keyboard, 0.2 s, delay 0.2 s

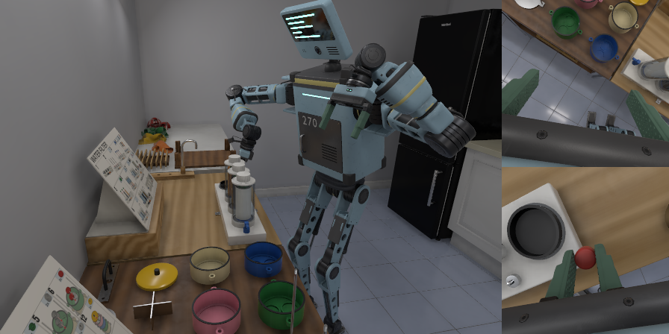R -57 557 1513, -32 95 0, 1 0 100, 25. L 249 199 887, -38 90 -23, -53 -1 85, 110. Base. Camera 654, 0 33 94, 100 -1 0

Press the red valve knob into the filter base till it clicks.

R> d4 r6 s45 q7 x11
